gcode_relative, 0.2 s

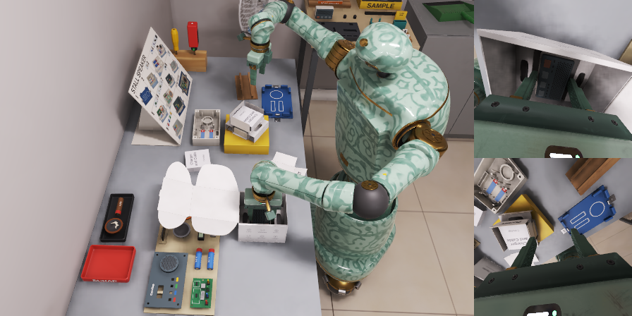R 400 -320 214, 1 0 -100, -71 -70 -1, 68. L 562 173 52, -1 0 -100, 94 -35 -1, 60. Base. Camera 866 814 1126, -21 -63 -75, -95 32 1

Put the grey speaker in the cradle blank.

T2 G91 G1 X0.6 Y-0.1 Z-1.5 A0.0 B0.0 C0.0 S69.6
